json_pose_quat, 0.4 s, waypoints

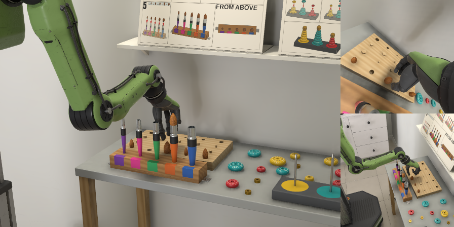R 520 -246 92, -9 -14 -99, 99 -6 -8, 32, tips 15 24 124, 23 70 126, 6 71 126, -10 40 66. Base. Camera -969 -985 707, 85 42 -31, 43 -90 -3
{"arm": {"position": [0.520, -0.246, 0.092], "rotation": [0.019, 0.724, 0.685, -0.079], "gripper": 0.032, "thumb": [0.015, 0.024, 0.124], "index": [0.023, 0.070, 0.126], "middle": [0.006, 0.071, 0.126], "ring": [-0.010, 0.040, 0.066]}, "base": [0.000, 0.000, 0.000]}

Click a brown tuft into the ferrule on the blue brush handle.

{"arm": {"position": [0.519, -0.244, 0.067], "rotation": [0.019, 0.721, 0.689, -0.077], "thumb": [0.015, 0.023, 0.124], "ring": [-0.010, 0.041, 0.066]}}
